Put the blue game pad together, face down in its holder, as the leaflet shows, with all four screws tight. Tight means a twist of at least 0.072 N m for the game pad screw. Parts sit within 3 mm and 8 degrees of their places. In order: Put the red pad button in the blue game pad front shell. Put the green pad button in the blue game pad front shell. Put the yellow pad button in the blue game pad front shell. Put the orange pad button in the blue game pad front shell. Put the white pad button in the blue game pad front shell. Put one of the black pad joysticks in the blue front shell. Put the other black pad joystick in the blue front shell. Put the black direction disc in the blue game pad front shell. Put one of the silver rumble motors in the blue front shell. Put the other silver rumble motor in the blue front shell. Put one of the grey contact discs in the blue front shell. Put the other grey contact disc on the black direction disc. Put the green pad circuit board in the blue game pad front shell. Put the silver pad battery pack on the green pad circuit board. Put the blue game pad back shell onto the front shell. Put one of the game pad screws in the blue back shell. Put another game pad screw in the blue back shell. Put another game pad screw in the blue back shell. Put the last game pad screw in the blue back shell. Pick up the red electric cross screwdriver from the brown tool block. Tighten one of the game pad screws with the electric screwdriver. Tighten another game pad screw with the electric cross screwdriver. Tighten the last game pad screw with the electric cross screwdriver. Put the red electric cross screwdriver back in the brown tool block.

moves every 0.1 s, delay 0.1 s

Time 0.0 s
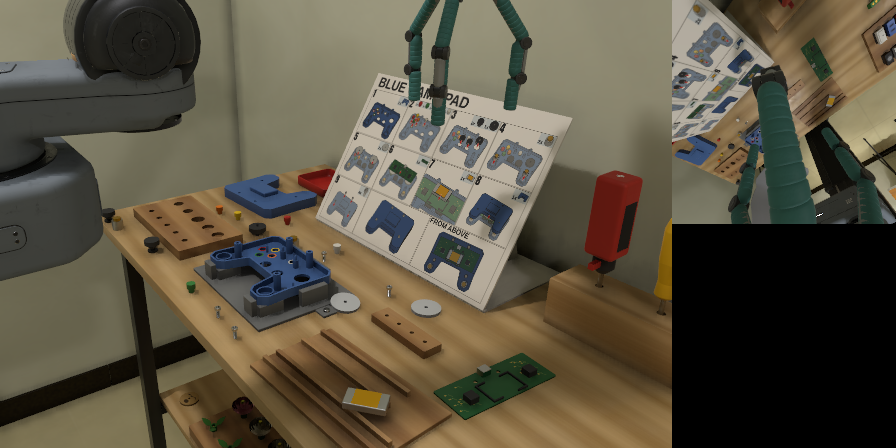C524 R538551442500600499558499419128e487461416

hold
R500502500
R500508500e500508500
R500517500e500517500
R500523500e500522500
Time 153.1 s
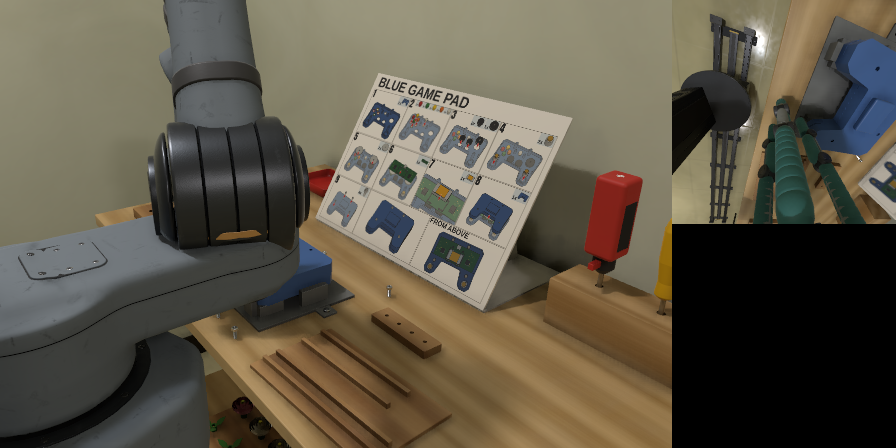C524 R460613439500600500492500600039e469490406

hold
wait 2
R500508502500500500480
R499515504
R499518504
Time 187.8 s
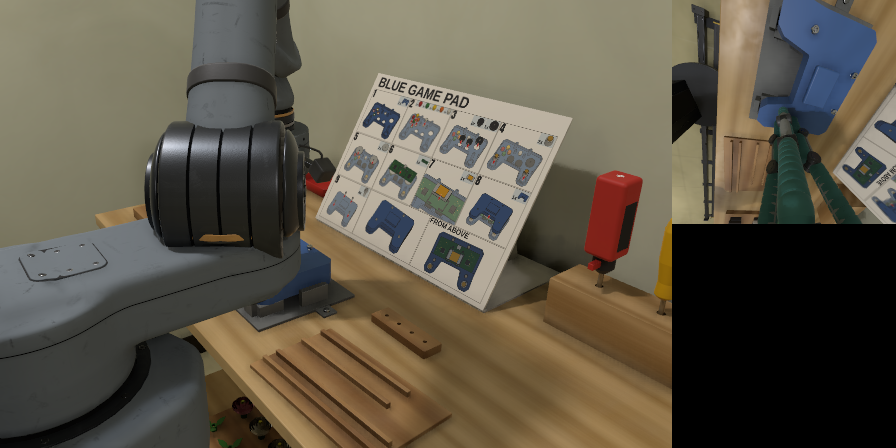C524 R481608450501600500493500600012e480491408

R500483500
R500465500500501500540
R500452499501505500540
R502449499501509500540
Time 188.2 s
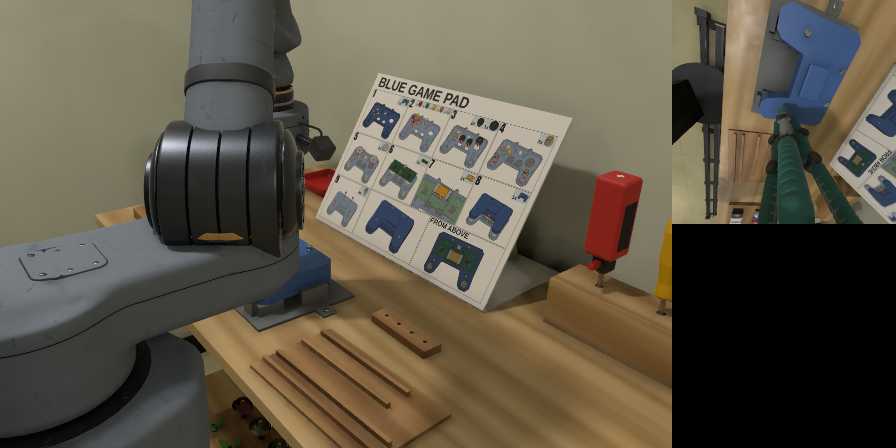C524 R481599450501600501494500600017e480488405

R505448499501511501540
R508449498501511501540
R514450497501511500540
R520452496501511500538
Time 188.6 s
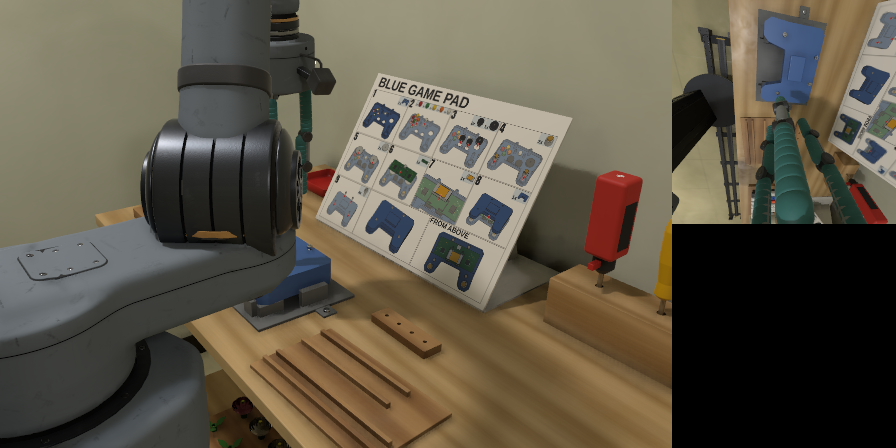C524 R483577449501600503510497599051e481480393

R529459495500511500500
R538468493500511500500
R546480492501511499500
R551490491501511499500
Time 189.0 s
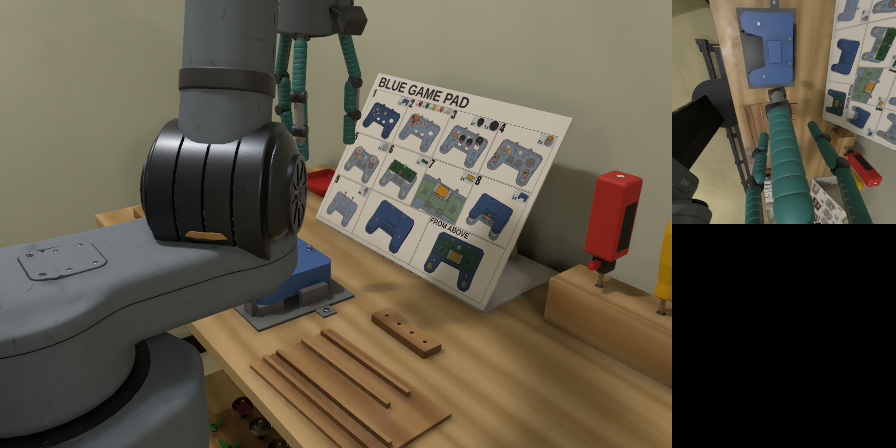C524 R497561447501600504526495597084e484478386

R553497490501511499500
R553500491502511499500
R552500491502511499500
R552499490501511499500
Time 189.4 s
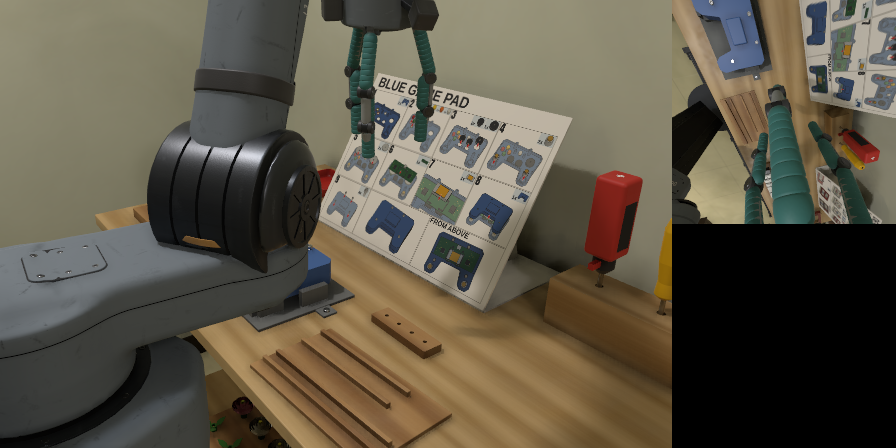C524 R519559442503600506541493591084e492479383

R552500490501511499500
R552500491502511499500
R553500491502511498500
R553499491502511498500
